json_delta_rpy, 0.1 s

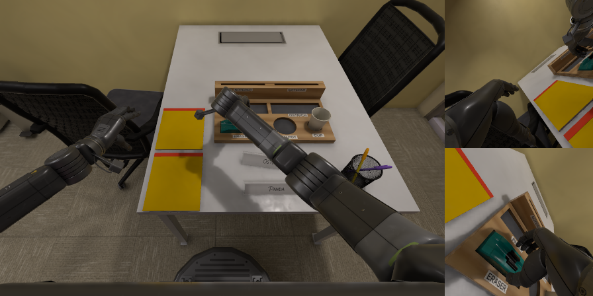R 615 -66 59, 2 -37 -93, 100 5 0, 58, tips 15 6 124, 21 79 126, 4 79 126, -13 77 122, -28 75 109. L 501 292 133, 56 -15 -82, -79 21 -58, 96, tips 15 12 123, 21 -106 124, 4 -106 125, -13 -107 122, -28 -104 102. Base. Head 0 54. Camera 74 2 656, 57 0 -82, 0 -100 0

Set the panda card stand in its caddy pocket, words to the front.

{"right": {"position": {"x": 0.7, "y": 0.8, "z": 0.5}, "grip": 0.73, "thumb": {"thumb_x": 0.0, "thumb_y": 2.6, "thumb_z": 0.0}, "little": {"little_x": 0.0, "little_y": 1.9, "little_z": -0.9}}}
